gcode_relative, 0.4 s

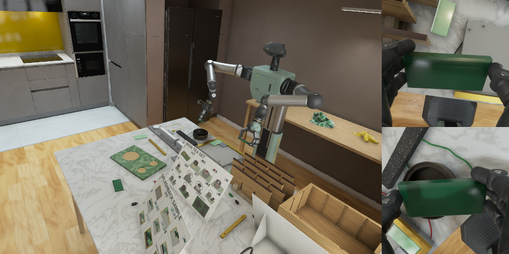R 485 -323 150, 41 -9 -91, -71 -66 -25, 98, tips 0 -61 145, 23 37 146, 0 55 146, -23 54 146. L 527 234 226, 45 1 -89, 12 -99 5, 98, tips 0 60 145, 23 -42 147, 0 -55 146, -23 -55 147. Base. Camera 1741 1121 1080, -55 -69 -47, -80 59 7

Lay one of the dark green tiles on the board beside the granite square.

T1 G91 G1 X-0.3 Y-0.2 Z0.1 A0.0 B0.0 C0.0 S82.9
T2 G91 G1 X11.3 Y-73.4 Z-45.3 A-3.0 B0.8 C-4.6 S82.9
